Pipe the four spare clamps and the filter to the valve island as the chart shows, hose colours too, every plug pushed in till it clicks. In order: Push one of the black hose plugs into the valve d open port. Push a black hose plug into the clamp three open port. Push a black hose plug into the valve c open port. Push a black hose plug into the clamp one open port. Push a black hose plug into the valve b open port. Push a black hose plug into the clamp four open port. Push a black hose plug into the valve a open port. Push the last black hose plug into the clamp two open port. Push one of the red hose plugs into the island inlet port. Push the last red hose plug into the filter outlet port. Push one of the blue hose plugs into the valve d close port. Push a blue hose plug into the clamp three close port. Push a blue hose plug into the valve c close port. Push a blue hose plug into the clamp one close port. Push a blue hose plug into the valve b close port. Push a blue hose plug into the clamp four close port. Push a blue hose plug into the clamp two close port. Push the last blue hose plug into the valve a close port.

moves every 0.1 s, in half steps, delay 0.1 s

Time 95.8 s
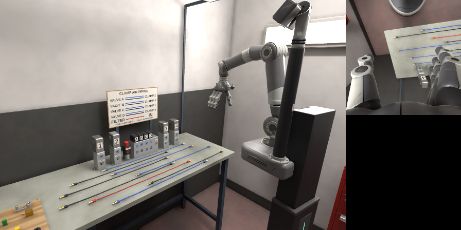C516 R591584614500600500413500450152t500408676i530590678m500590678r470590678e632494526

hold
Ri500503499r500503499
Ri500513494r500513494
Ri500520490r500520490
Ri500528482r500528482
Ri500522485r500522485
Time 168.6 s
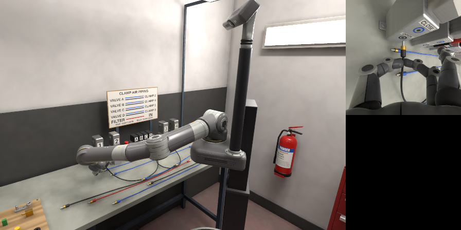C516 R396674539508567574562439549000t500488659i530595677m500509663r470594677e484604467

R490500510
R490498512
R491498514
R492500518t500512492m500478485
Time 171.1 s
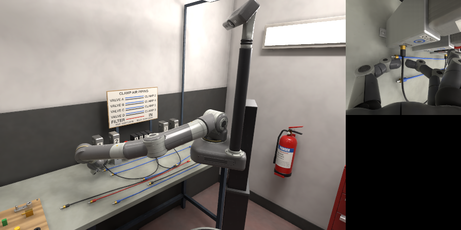C516 R393673542507567574562439549014t500480658i530618663m500518660r470620661e482604470

Rt500499500i500507494
hold
Rr500503497
Rr500503497
Rr500503497
R500498498r500503497
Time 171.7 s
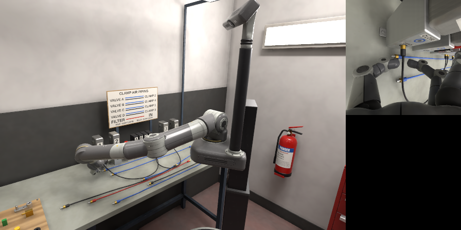C516 R393674542507567574562439549017t500479658i530625657m500519660r470619662e482604470

R499486488r500503497
R500472473r500503497
R512454459r500503497
R529440455500504500500r500504496
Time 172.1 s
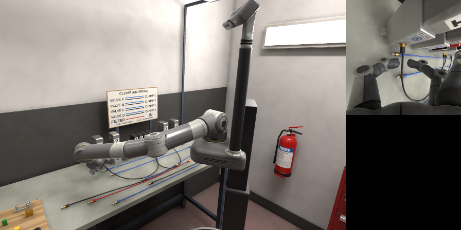C516 R394668536507567574562439549017t500479658i530625657m500519660r470616664e484601466

R568448473497518505500
R604466498492534510500r500506495
R621484519490542512500
R623498531492546512500
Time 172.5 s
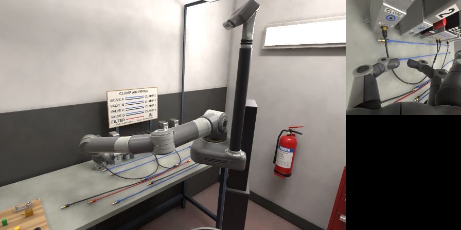C516 R414659534517572568576447538017t500479658i530625657m500519660r470617664e494591454

R624504537493550514500r500505496
R622506537495550513500r500505496e526478478
R624504537495548513500r500505496e523486481
R622504537497548515500r500505496e519478486
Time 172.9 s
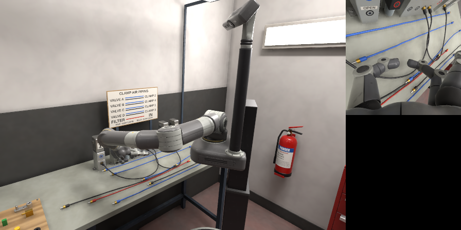C516 R442660542530578555590458510017t500479658i530625657m500519660r470621660e500586448

R622506537499550516500e516478488
R625506539501550514500e512486491
R622502537501548516500r500502498e511482494
R622506537503548516500e504488499
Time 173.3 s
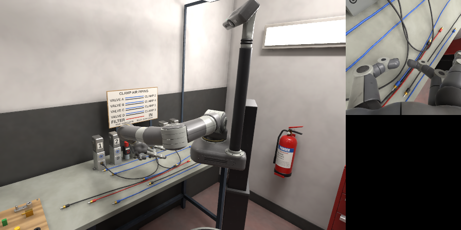C516 R470662550537582543592471475017t500479658i530625657m500519660r470623659e504582445

R622508537505548515500e502494500
R618516536507546513500e495500503
R605530531506540511500e489512506
R587540524506534509500
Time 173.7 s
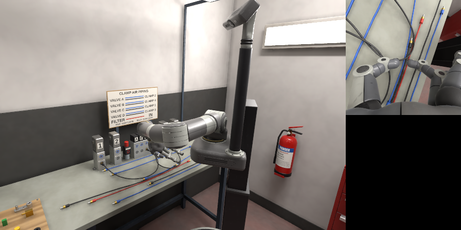C516 R495666557540585533581483444017t500479658i530625657m500519660r470623659e504582446

R563540517505524505500
R539532512503516503500
R520518506502508502500
hold
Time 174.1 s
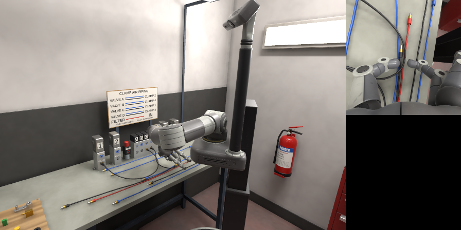C516 R506673560542586530573488433017t500479658i530625657m500519660r470623659e501585448

hold
hold
hold
hold
R507518513t500501500i500499501m500498499r500502498
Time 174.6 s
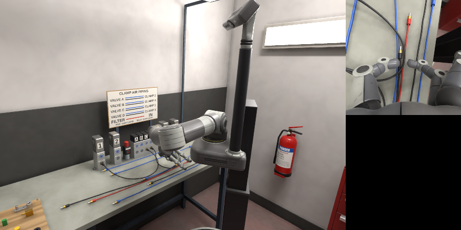C516 R506673560542586530573488433017t500479658i530625657m500519660r470623659e501585448

R513534524t500504498i500495504m500493497r500499501
R510538520t500502499i500499501m500497498r500502498
R506536511t500504498i500495504m500493497r500499501
R505528505t500500501i500503498m500502502r500503497e493520508
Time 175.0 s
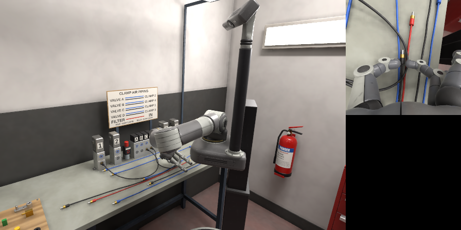C516 R508681564542586530573487433010t500481657i530622659m500515658r470622660e497590451

R500520502t500499501e494516501
R500510500e499510504
Rm500503502r500504496
R500504500t500505501m500497502r500503497
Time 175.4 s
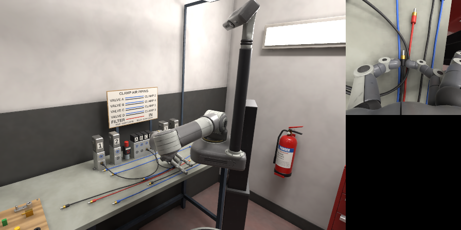C516 R508683564542586530573487433011t500481657i530625657m500515658r470622660e496592452

hold
Rt500505500
Rt500501499m500500501
Rt500504497i500498501m500496498r500502498
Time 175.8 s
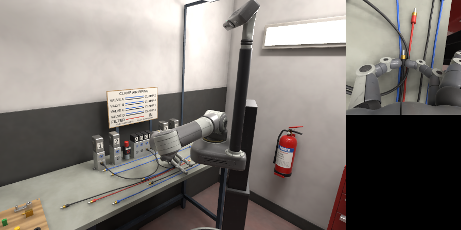C516 R508683564542586530573487433007t500484659i530625657m500514659r470621660e496592452

Rt500507495i500495504m500489495r500499501
Rt500511494i500492507m500484492r500495504
Rt500511494i500492506m500484492r500493505
R498498500i500494505r500492506
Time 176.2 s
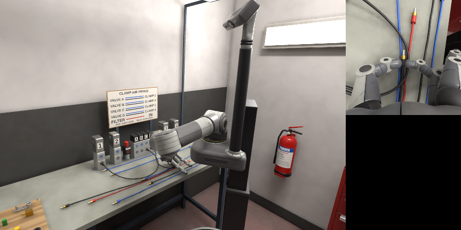C516 R508683564542586530573487433006t500484658i530615665m500514659r470616664e496592452

R497490503i500494504r500492506
R495480505t500511493i500493505m500483491r500492505
R493474508500502500500r500494504
R493478508
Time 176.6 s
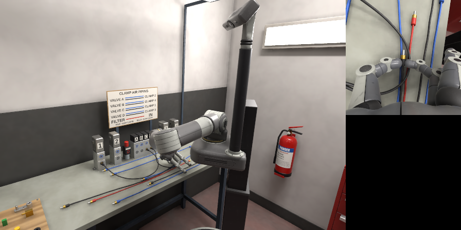C516 R507679565542586530573488432006t500484659i530608670m500513659r470606671e496590452

Ri500499500r500496502
hold
hold
R493502516500488500500i500496502r500497502
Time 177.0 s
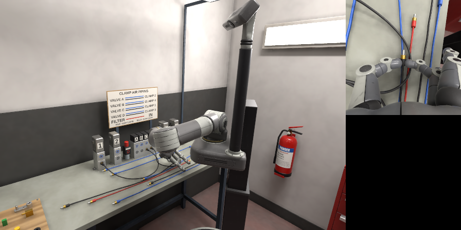C516 R507678565542586529572488432006t500484659i530606671m500513659r470602673e495589452

R489504533500478500500i500494503r500496502
R488504539500474500500e495526505
R486504542500474502500i500495503r500499500e495530505
R488510539500474502500i500495502r500499500
